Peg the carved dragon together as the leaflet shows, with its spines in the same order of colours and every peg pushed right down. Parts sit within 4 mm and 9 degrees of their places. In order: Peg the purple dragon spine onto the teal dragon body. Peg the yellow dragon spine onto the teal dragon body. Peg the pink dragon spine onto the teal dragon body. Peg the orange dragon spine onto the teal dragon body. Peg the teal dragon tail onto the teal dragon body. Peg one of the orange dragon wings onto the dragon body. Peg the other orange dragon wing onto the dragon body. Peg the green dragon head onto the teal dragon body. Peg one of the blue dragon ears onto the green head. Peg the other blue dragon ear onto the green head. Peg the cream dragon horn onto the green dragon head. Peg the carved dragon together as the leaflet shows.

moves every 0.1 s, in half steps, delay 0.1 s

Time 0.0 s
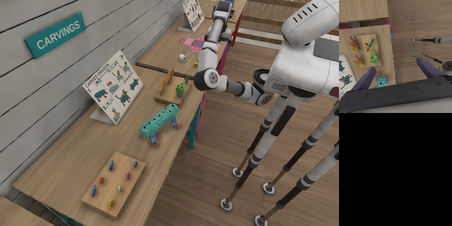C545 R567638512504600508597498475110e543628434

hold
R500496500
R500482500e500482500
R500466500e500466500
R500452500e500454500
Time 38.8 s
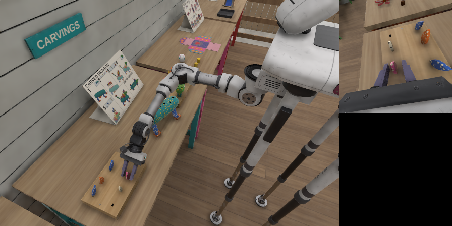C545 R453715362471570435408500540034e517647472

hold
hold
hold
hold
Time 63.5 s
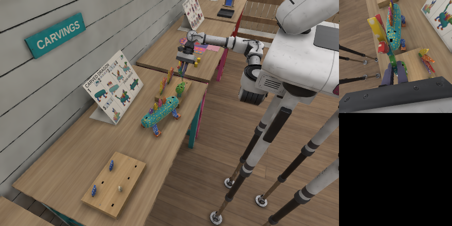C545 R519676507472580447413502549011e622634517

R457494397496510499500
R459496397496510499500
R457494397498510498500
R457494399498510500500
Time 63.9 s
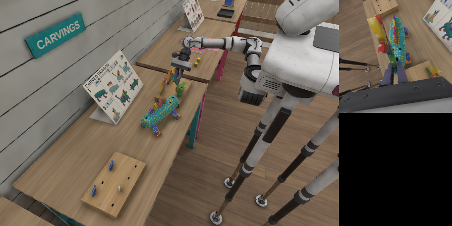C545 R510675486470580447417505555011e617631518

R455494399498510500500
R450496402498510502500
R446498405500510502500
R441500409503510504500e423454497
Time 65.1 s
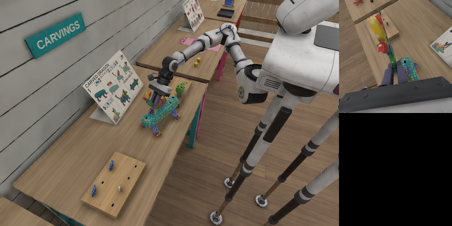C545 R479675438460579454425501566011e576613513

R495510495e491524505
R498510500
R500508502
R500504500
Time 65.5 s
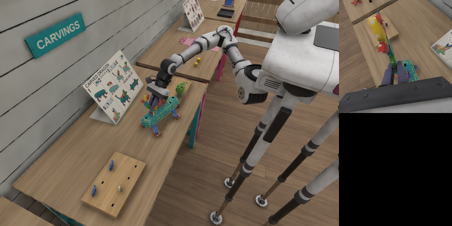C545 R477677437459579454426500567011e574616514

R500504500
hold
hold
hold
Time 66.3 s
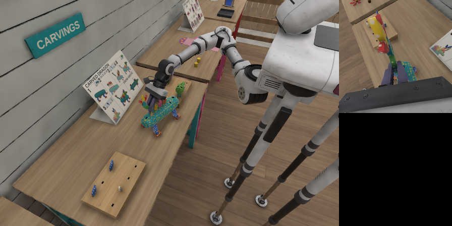C545 R472678437459579454425500567011e569618513

R476502499
R490506499
hold
R500504500
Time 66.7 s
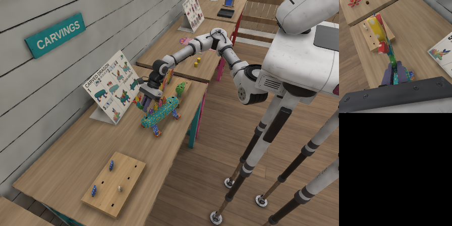C545 R468679437459579454426500567011e566619512

hold
hold
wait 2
R500502502500500502500
R500504502
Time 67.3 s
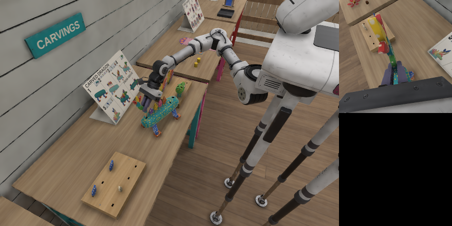C545 R468679437459579454426500567011e567619512

R502508500
R502512500
R500512500
R498512500
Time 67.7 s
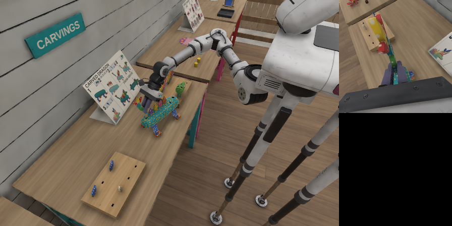C545 R468681437458579454426499567011e567620513

R498512500
R500512500
R500512500
R500512500
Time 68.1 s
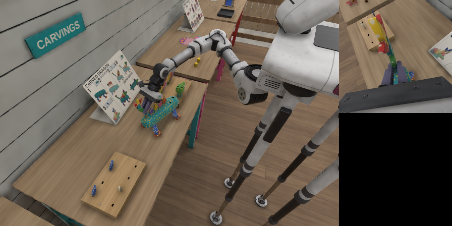C545 R468684437458579455426499567011e566621513

R500512500
R500510500
R500510500
R500512500
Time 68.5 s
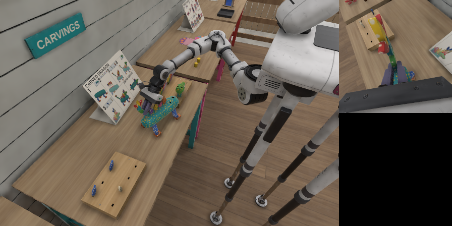C545 R468686437458579455426499567011e566622513

R500512500
R500512500
R500512500
R500512500
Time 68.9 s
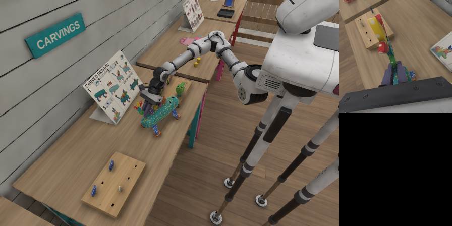C545 R468689437458579455426499567011e565623513

R500512500
R500512500
R500500500
hold
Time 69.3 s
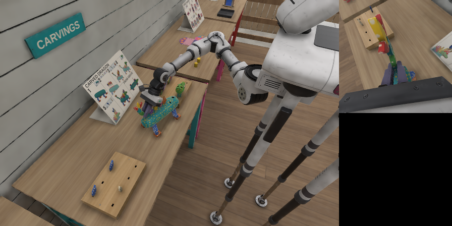C545 R468690437458579455426499567011e565623513

hold
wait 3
R500500500500500500523
hold
hold
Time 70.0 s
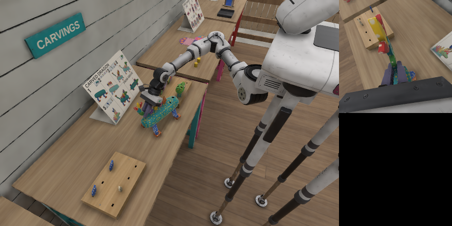C545 R468690437458579455426499567011e565623513

hold
hold
hold
R500498502
R507488507500506500500
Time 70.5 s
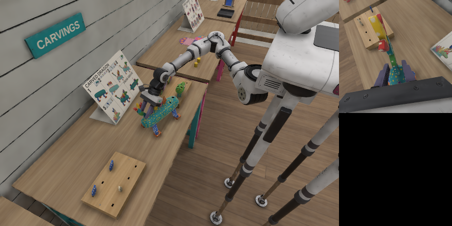C545 R468690437458579455426499567034e565623513

R512476516500514500500
R516470524500524500500
R514470528498532500500e536456499
R510474529498536500500e535468501
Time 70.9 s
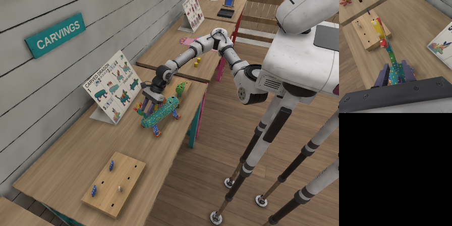C545 R470685441453579460434499575034e571615513

R508478529498538500500e529482502
R507482533500540500500e527490504
R505484534500540502500e523502507
R503490538500538502500e520514509
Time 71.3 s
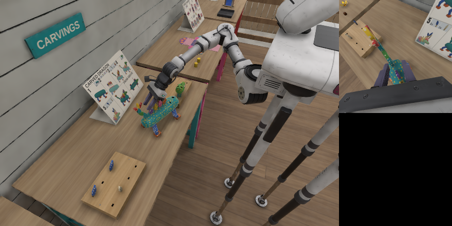C545 R472680447444578473457500590034e577613514

R504494540500538500500e515506506
R504496542500540500500e510498503
R504498542500540500500e509506505
R504500542500540500500e503528510
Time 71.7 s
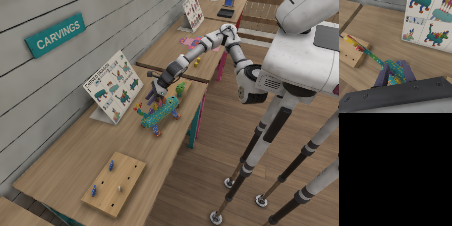C545 R473679455438578490484500599034e580614515

R504504544500538500500e501526508
R505506546502538500500
R506508546502538500500
R508508543502540502500
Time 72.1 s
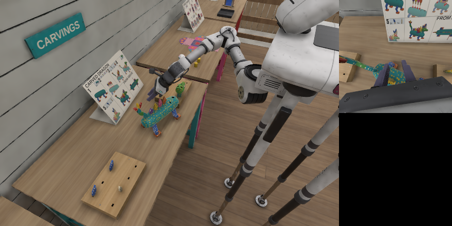C545 R474680465438578507511500599034e580618516

R508508543500540502500
R508510543500538500500
R508510543502538500500
R508512541502538500500
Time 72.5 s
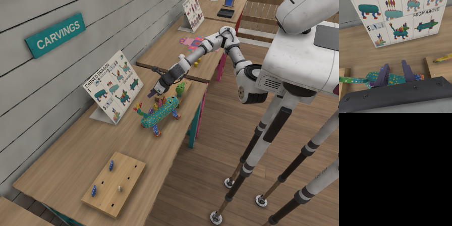C545 R476682474442578524538500592034e578618516

R508512541500540500500
R510514541500540500500e481498495
R510514541502538500500
R510514541502538500500
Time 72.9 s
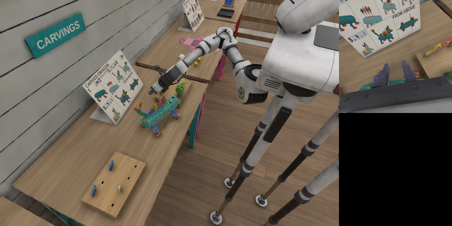C545 R478685482451578539562500578034e574618515

R510514541502540500500
R512516539500540502500
R512518539500538502500
R512518539502538500500
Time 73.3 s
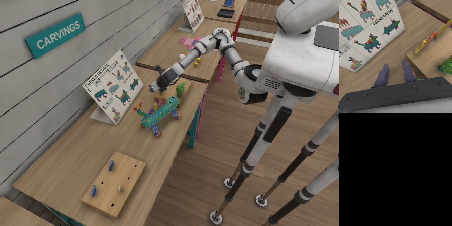C545 R480688491463578551582500558034e570621514

R512520539502538500500
R513522536502538500500
R513522536500538500500e476496489
R513520536500540500500
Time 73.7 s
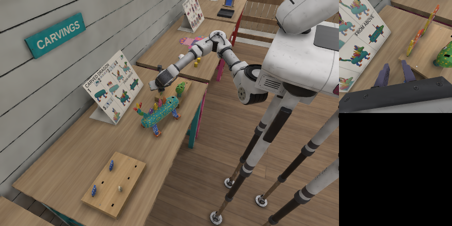C545 R483692498479577560594500534034e565623513

R511520537502540500500
R513522535502538500500
R513522533502536500500
R512520529500534500500
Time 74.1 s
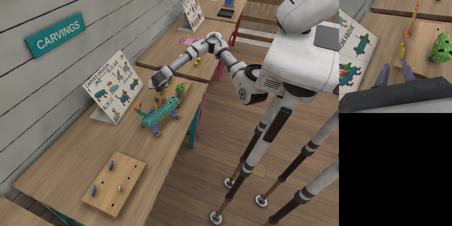C545 R485697506496577564600500506034e561626512

R510520527500534500500
R510516525500530502500
R509516521502528502500
R509516521502526500500e485498492
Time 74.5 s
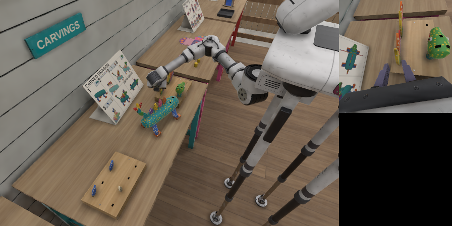C545 R487701511511577563599500483034e559630511

R507514519500524500500e482486488
R507512519500520500500e487490492
R507514519500518500500
R507516521500516500500
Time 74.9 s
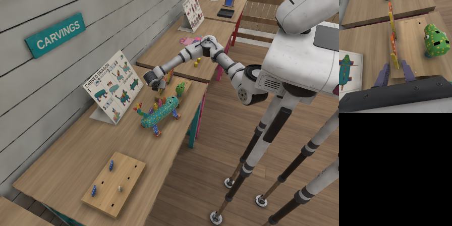C545 R489704515521577560595500467034e556629510

R505518521500512500500
R504514516
R501510506
R500506500
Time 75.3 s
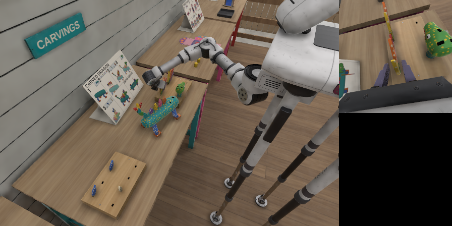C545 R490707519526577559592500461034e556631510

R500504500
R500502500
R500502500
hold
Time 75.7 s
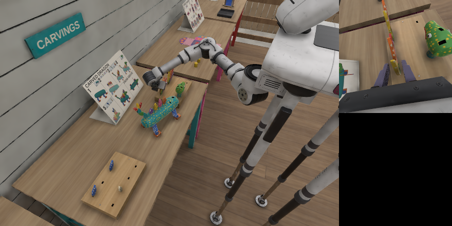C545 R490708519525577559592500461034e556631510

hold
hold
R502500500500500500466
R504500499
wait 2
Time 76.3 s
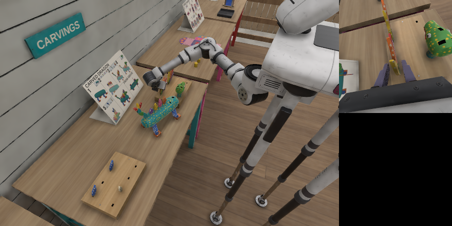C545 R491708519525577559592500461030e556631510

hold
hold
hold
R500484498
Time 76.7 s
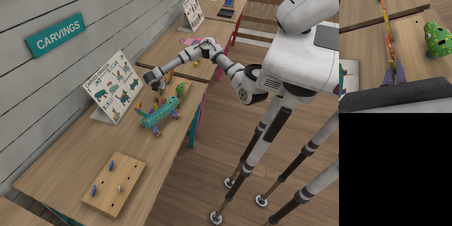C545 R491708519525577559592500461007e556631510

R500466498
R500448500
R500442498
R500444488500488500500
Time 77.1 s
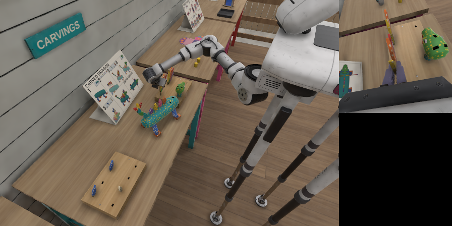C545 R491699518525577559592500461007e557626510

R501452478500476500500
R504462471502466500500
R506468469502464498500
R503470465500462498500
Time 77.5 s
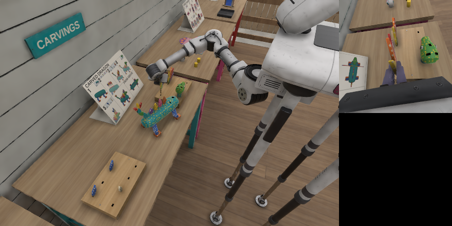C545 R491690513512576564598500482007e562618511

R503470463500464500500
R505472463500464500500
R505472463500462500500
R505474461500462500500
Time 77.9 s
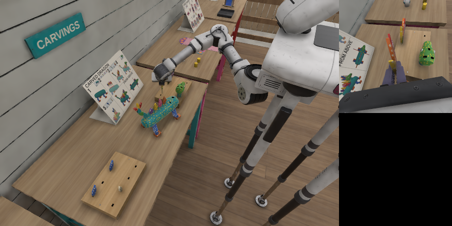C545 R492684505494576565600500508007e569612511

R503474461500462500500e536494509
R503474461500464500500e534514515
R503474461500464500500e534514515
R505474463502464500500e532514514
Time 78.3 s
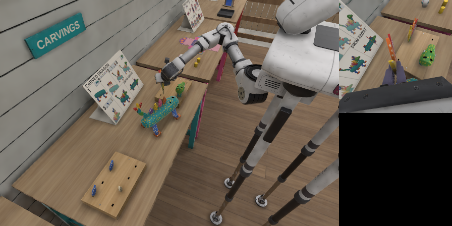C545 R492678497477575561594500534007e576612513

R505476463502466500500e530520514
R503480467500470500500e528518512
R502482469500474502500
R504484473500476502500
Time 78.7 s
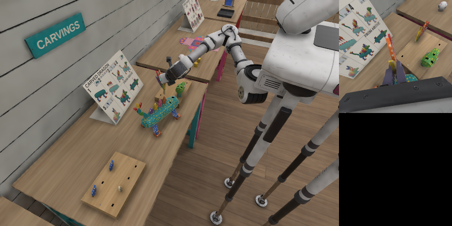C545 R493674490464575556584500554007e582615515

R504486473500478500500
R503488477500480500500
R503490477500480500500
R503492479500482500500
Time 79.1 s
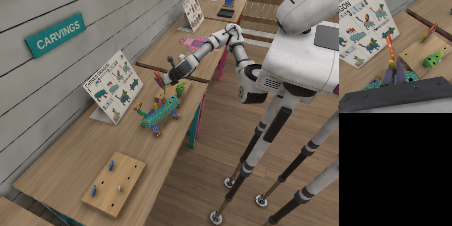C545 R494671485455574550575500566007e586614516

R503494477498482500500
R503498477498486500500
R505504479500488500500
R504508485
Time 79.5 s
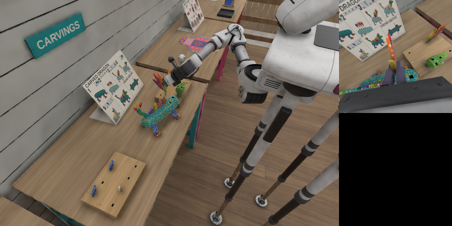C545 R495671480450574544567501574007e588615516

R501510496
R500510500
R500508500
hold
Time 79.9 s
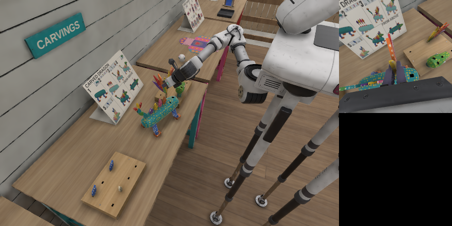C545 R495673480450574544566501575007e588616516

R500502500
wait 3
R500502500
R500504500
R500506500
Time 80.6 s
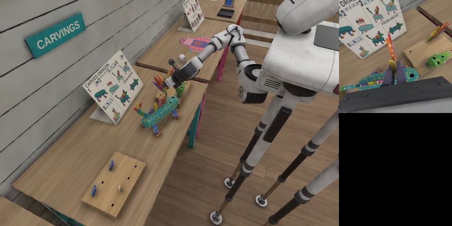C545 R495673480450574544567501575007e588616517

R500508502
R500508502
R500510500
R500512500
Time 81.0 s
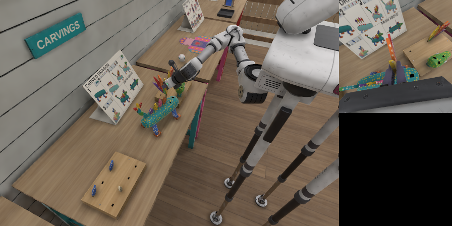C545 R495675480450574544567501575007e587617517

R500512500
R502512500
R502512498
R500512500
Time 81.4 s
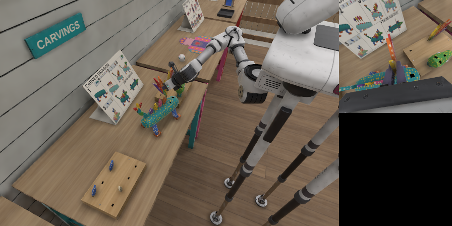C545 R495677480450574544567501575007e587618517

R500510500
R500510500
R500512500
R500512500
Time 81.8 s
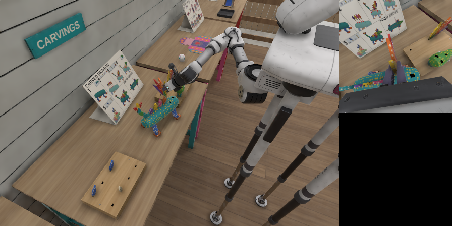C545 R495679480450574544567501575007e586619517

R500512500
R500512500
R500512500
R500512500
